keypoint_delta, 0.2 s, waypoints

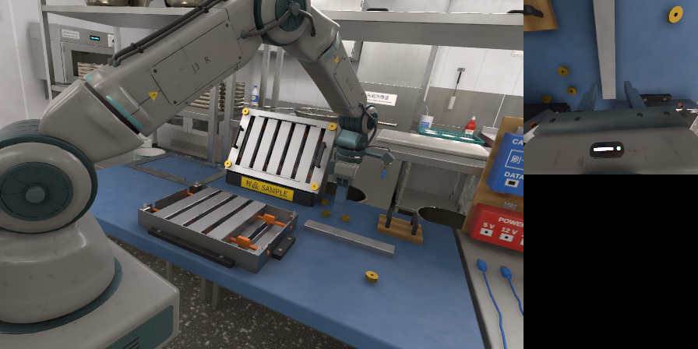R 236 300 702, 0 100 1, -40 1 -92, 50. Base. Camera 1221, 3 32 95, 99 -11 0

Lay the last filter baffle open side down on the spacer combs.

R507500501504499499499500502 B500500500
